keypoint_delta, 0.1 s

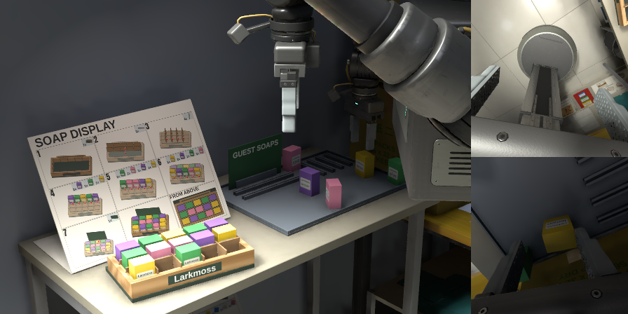R 316 711 1920, -1 100 -1, -44 0 90, 58. L 82 393 1201, 0 100 0, 11 0 99, 110. Base. Camera 821, -1 36 93, 100 2 0

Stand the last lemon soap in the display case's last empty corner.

R513516516501501502499500501 L500500500 B500500500
